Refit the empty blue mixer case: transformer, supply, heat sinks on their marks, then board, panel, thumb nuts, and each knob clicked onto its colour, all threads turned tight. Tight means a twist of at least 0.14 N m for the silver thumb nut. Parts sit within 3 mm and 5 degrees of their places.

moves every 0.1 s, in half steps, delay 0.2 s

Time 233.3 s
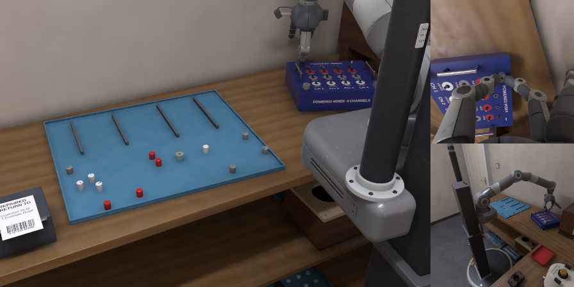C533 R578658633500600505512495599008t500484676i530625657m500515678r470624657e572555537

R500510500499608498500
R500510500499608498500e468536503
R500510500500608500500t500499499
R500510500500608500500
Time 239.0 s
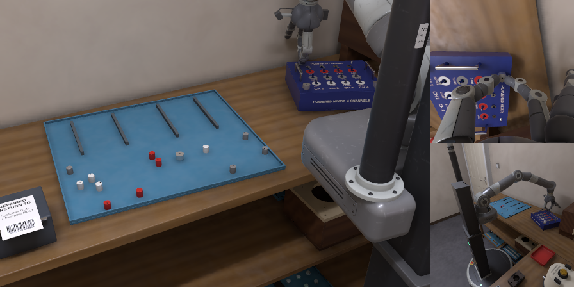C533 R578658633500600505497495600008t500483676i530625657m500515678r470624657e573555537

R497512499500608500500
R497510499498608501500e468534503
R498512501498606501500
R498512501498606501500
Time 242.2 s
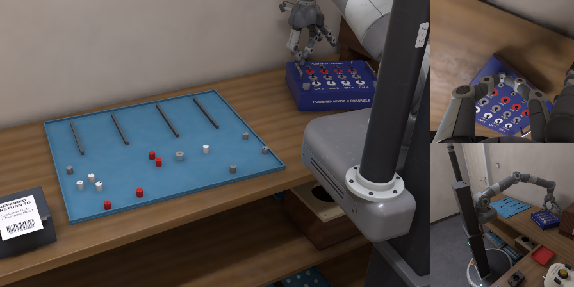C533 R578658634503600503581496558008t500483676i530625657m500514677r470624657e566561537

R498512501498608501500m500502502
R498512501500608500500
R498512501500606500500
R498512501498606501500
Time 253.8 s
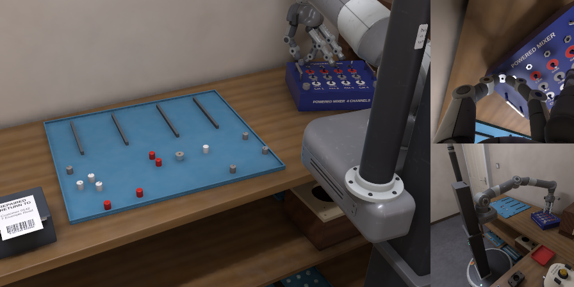C533 R578658634503600498571496429011t500482677i530625657m500517679r470624657e563572539

R496490498500404500500m500497499
R499494498500396500500
R500498500500396500500t500500499m500500499e498478494
R499500498500396500500t500499500
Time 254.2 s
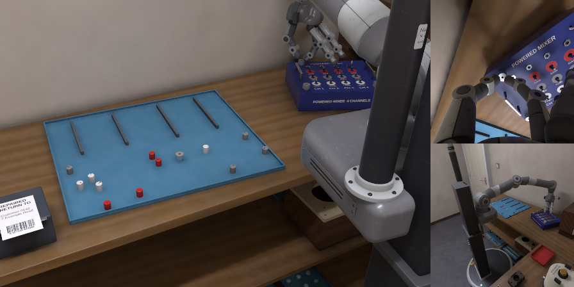C533 R577657634504600498586496450008t500483676i530625657m500514679r470624657e563569539

R499500498500396500500t500499500m500501500
R502498499500398500500
R502498499500398500500
R501500497500396500500
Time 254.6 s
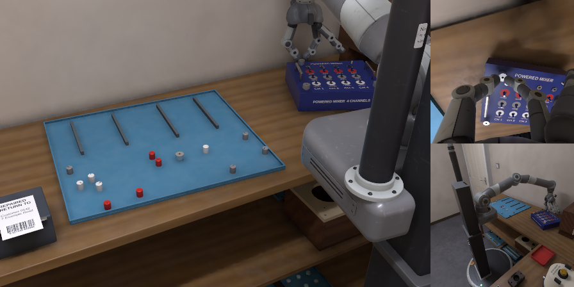C533 R577657634504600501596496528007t500483675i530625657m500514678r470624657e564563538

R502502499500396500500
R503506501500398500500
R500514500500400500500
R500510500500432500500
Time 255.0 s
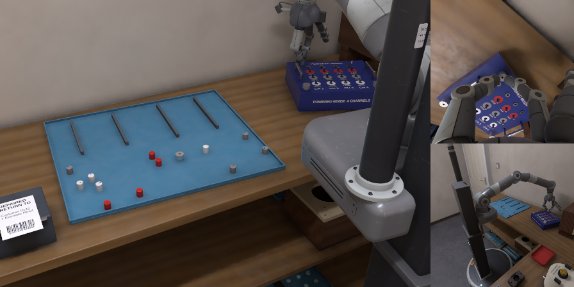C533 R578657633502600504546496589008t500483676i530625657m500514678r470624657e569558537

R499508498
R499508498500498500500
hold
hold
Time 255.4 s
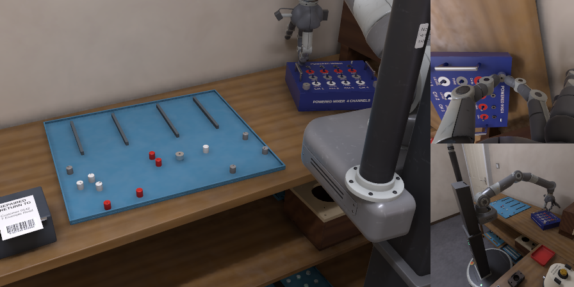C533 R578658634500600505497495600008t500483676i530625657m500514678r470624657e573556538

R499510498498546501500
R499510498498590501500t500501501
R499510498499606498500m500500501
R502510499499608498500e465532502
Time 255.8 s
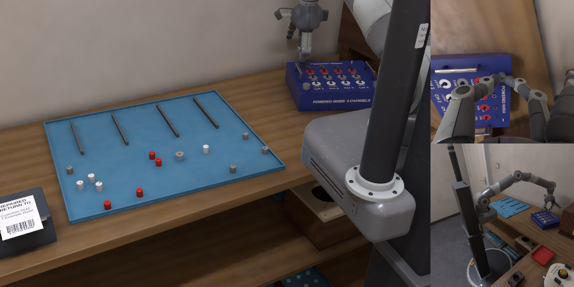C533 R578658634500600505511495599009t500483675i530625657m500515678r470624657e572556538

R500510500498608501500e470536501
R498510501500608500500m500498500
R498510501500606500500
R500510500500606500500m500497499
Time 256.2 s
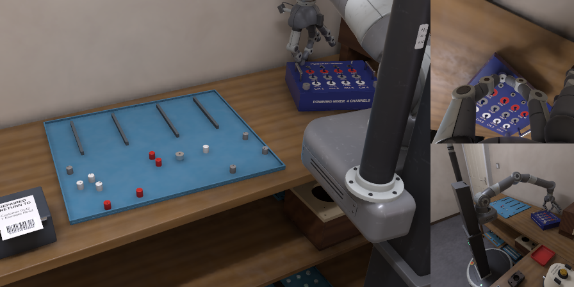C533 R577658633503600503579496561010t500483677i530625657m500516679r470624657e565561537

R500508500498608501500t500502499
R501508502498608501500m500496499
R501508502500606500500m500495499
R499508498500606500500m500494499
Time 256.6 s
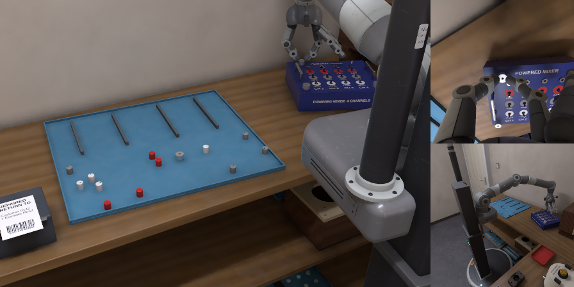C533 R577659634504600500599496486012t500482677i530625657m500517679r470624657e563567538

R499504498500602500500t500501498m500497498
R500498500498536501500t500493498m500504498
R498490501498450501500t500491498m500506498
R497488499500406500500t500492499m500507499
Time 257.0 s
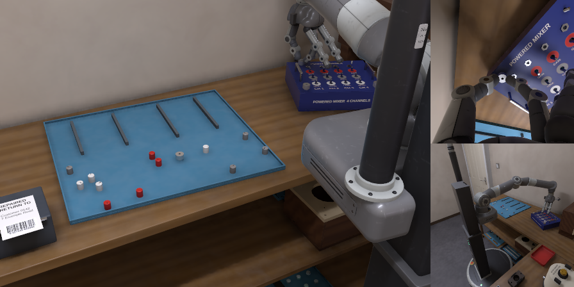C533 R578659634503600497560496420012t500481676i530625657m500517679r470624657e562572539

R498492497502396499500t500496501m500504501e493472493
R498498497500396500500t500499501m500502501e497478495
R499500498500396500500
R502500499500398500500
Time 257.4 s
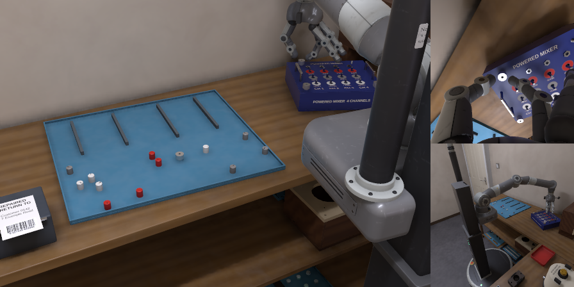C533 R578657634504600499593496465027t500473675i530625657m500523677r470624657e562568538

R501500497500396500500
R500500500500396500500
R502498499500398500500
R502498499500398500500
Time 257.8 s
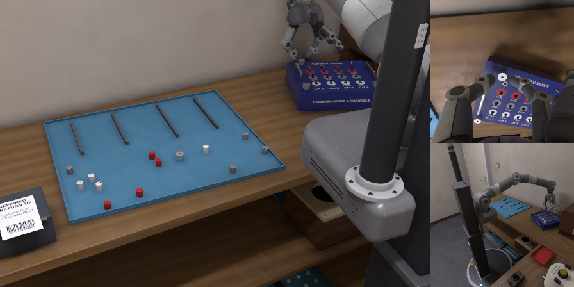C533 R577657633503600502590496543027t500473676i530625657m500524678r470624657e564562537

R502500499500396500500
R502500499500398500500
R501498502500426500500
R500500500500468500500
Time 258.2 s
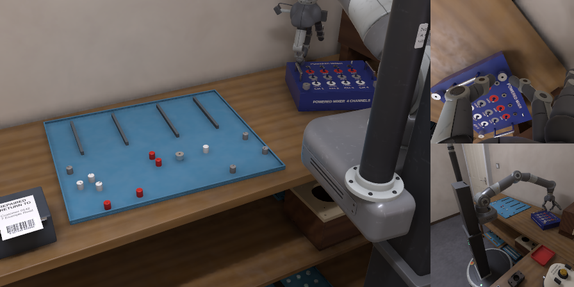C533 R577657633501600504531496595027t500473676i530625657m500524678r470624657e570557537

hold
hold
hold
hold
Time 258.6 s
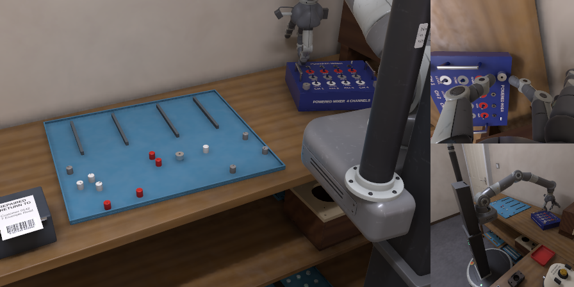C533 R578657633500600504497496600027t500473676i530625657m500524678r470624657e573555537

hold
R500508500497500499500
R501516502496500501500
R501518502496500501500
R501516502496500501500
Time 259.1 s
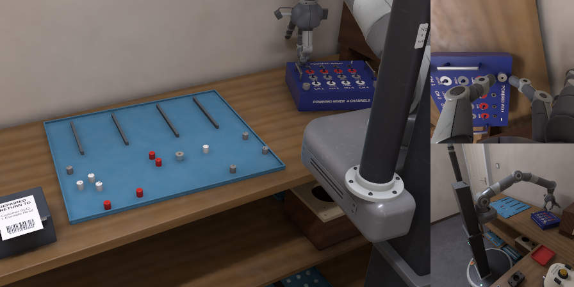C533 R578658633500600503498497600027t500473676i530625657m500524678r470624657e573556538

hold
hold
R500498500500500500500
hold
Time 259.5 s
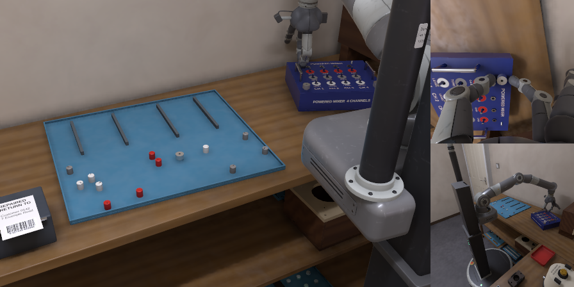C533 R578661634500600500498500600027t500473676i530625657m500524678r470624657e574561540

Rt500504500m500496500
Rm500495500
Rt500504500m500495500
Rt500504500m500495500
Rt500504500m500495500
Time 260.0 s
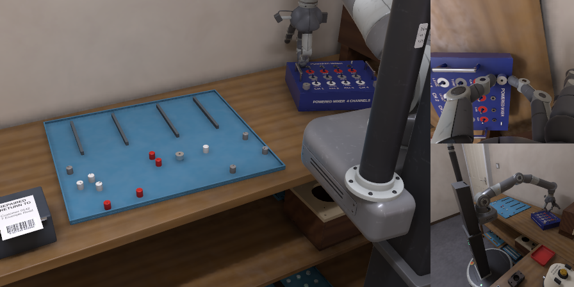C533 R578661634500600500498500600022t500476676i530625657m500521678r470624657e574561540

Rt500505498i500499501m500491497r500499501
Rt500516493i500494505m500474488r500494505
Rt500527487i500493506m500460476r500493506
R500500500500504500500t500529485i500492506m500456473r500492506
R500498500500518500500t500530485i500492506r500492506
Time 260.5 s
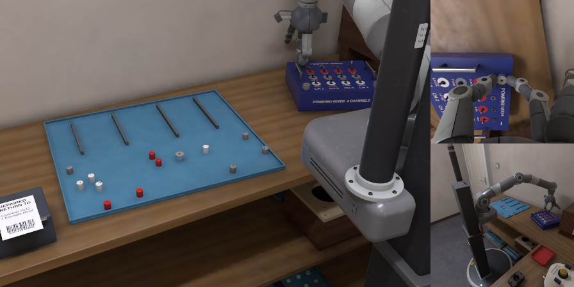C533 R578661634500600500498500600015t500479675i530623658m500518678r470623658e574561540

R500498500500532500500i500492506r500492506
R500498500500530500500i500492505r500492505
R500498500500522500500i500492505r500492505
R500498500500516500500i500492505r500492505
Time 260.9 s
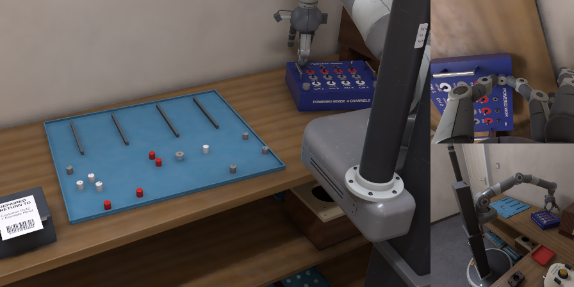C533 R578661634500600500511500599014t500480675i530613666m500517677r470613666e573561540

R500498500500514500500i500492505r500492505
R500498500500514500500i500492504r500492504
R500498500500514500500
R500498500500514500500i500495502r500495502
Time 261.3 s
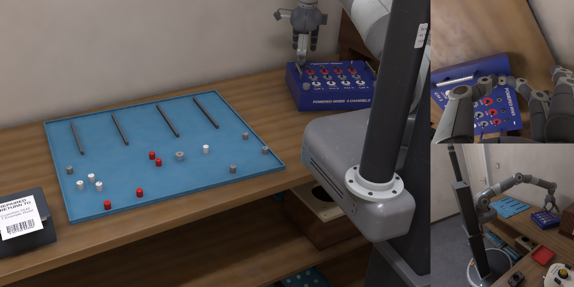C533 R578661634500600501524500597014t500480675i530603672m500517677r470603672e573561540

R500498500500516500500
R500498500500516500500
R500498500500514500500e491506501
R500498500498514501500i500498501r500498501
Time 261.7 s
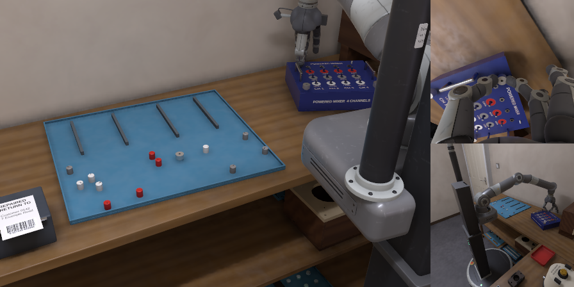C533 R578661634500600501535499594014t500480675i530596675m500517677r470596675e572561539

R500498500500518500500
R500498500500528500500
R500498500500536500500
R500498500500530500500
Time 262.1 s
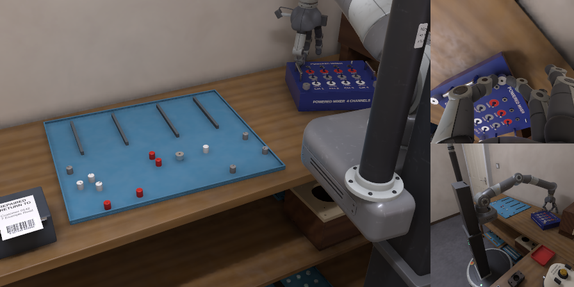C533 R578661634500600501545500589014t500480675i530595676m500517677r470595676e571562539

R500498500500522500500
R500498500500516500500
R500498500498516501500
R500498500498516501500
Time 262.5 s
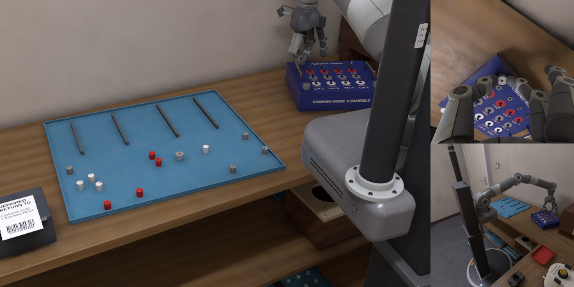C533 R578661634500600501563499577014t500480675i530595676m500517677r470594676e569563539

R500498500500516500500
R502498499500516500500
R502498499500516500500
R500498500500516500500
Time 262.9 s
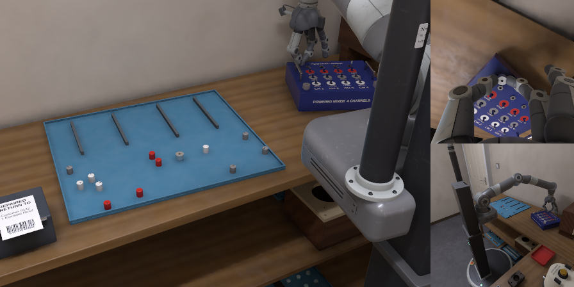C533 R578661634500600501571500570014t500480675i530595676m500517677r470594676e569563539

R500500500500496500500
hold
hold
hold
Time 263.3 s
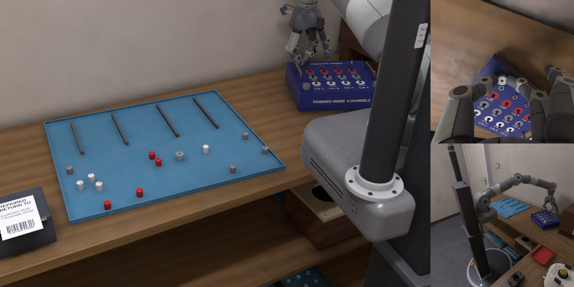C533 R578661634500600501575500567014t500480675i530595676m500517677r470594676e569563539

hold
Rt500518493m500472487
Rt500503499m500495499
Rt500499500m500501500
Rt500498500m500502500
Rt500497499m500503499
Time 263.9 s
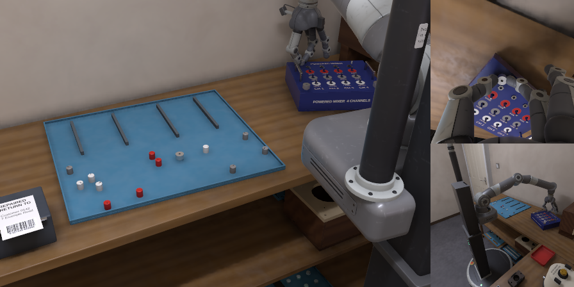C533 R578661634500600501573500568015t500479675i530595676m500518678r470594676e569563539

hold
hold
Rt500499500i500506497m500502500r500506497
Rt500499501i500516491m500502501r500516491
Ri500517491m500502501r500517491
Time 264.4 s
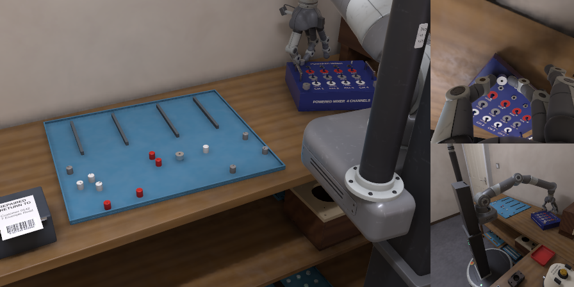C533 R578661634500600501574500567022t500476674i530595676m500521677r470594676e569563539

Rt500499501i500516490r500516490
Ri500514490r500514490
Ri500511491r500511491
Rt500504500i500509493m500495500r500509493
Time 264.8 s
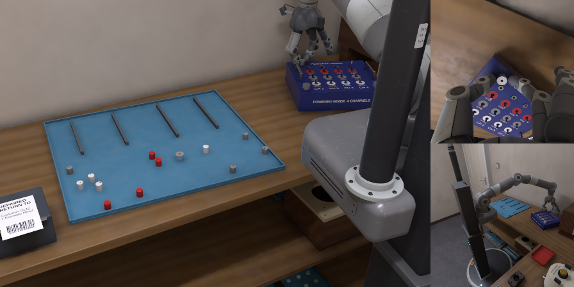C533 R578661634500600501574500567025t500475675i530612667m500523678r470612667e569563539

R500498500
R500498500500506500500t500504500m500495500
R502498499500522500500t500504500m500495500
R501498497500536500500t500503499i500499501m500494498r500499501
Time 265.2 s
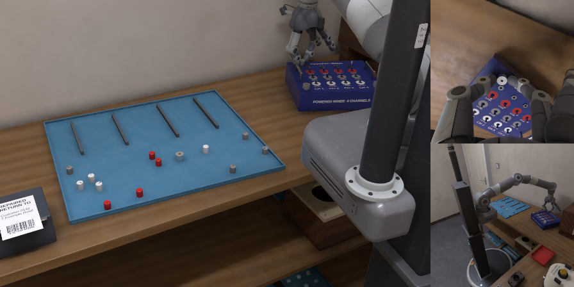C533 R578661634500600501574500567020t500477675i530625657m500520678r470625657e569563539

R499500498500540500500t500508497i500495504m500486494r500496504
R500500500499540498500t500513494i500492507m500478490r500492507
R498500501498540501500t500513495i500492506r500491507
R498498501500540500500t500514495i500492506m500479491r500492507
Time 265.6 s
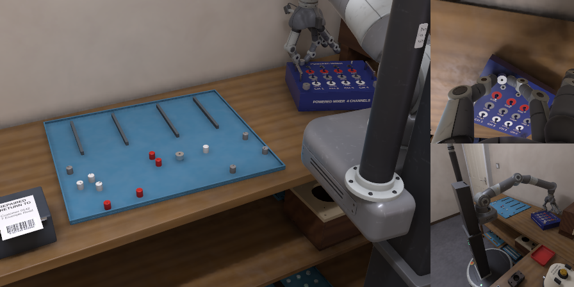C533 R578661633500600501588500548017t500478676i530623658m500518678r470624658e567564539

R500498500500540500500i500492506r500492506
R499498498500540500500i500492505r500492505
R500498500500540500500i500492505r500492505
R500498500500534500500i500492505r500494504
